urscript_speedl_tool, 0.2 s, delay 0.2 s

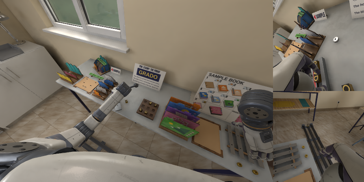R 467 420 97, 31 92 25, 34 14 -93, 96, tips 15 -12 123, 21 106 124, 4 106 125, -13 107 122, -28 104 102. L -137 603 445, -10 99 -4, 53 2 -85, 17, tips 15 -24 124, 15 -69 125, 6 -43 74, -10 -40 66, -21 -39 60. Base. Head 10 50. Camera 1427, 0 77 64, 100 0 0

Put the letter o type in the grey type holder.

speedl(in_tool([0.000, 0.000, 0.000, 0.00, 0.00, 0.00]), a=5) # right
rq_move(0) # right
set_thumb([0.000, 0.000, 0.000]) # right
set_index([0.000, 0.000, 0.000]) # right
set_middle([0.000, 0.000, 0.000]) # right
set_ring([0.000, 0.000, 0.000]) # right
set_little([0.000, 0.000, 0.000]) # right
speedl(in_tool([0.018, 0.013, -0.002, 0.13, -0.28, 0.64]), a=5) # left
rq_move(210) # left
set_thumb([0.000, 0.000, 0.000]) # left
set_index([0.000, 0.000, 0.000]) # left
set_middle([0.000, 0.000, 0.000]) # left
set_ring([0.000, 0.000, 0.000]) # left
set_little([0.000, 0.000, 0.000]) # left
set_base([0.000, 0.000, 0.00])
set_head([0.00, 0.00])
